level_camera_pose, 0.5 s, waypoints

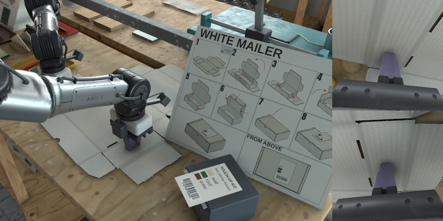R -88 588 612, -2 100 3, 76 3 -65, 0. L -317 588 811, 3 100 -1, 76 -3 -65, 0. Base. Camera 604, 0 62 79, 100 0 0
R478647403498600503576503435000 L421647453503600499576497435000 B500500500

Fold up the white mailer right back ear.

R477648401498600502578503437000 L418648449503600498578496437001
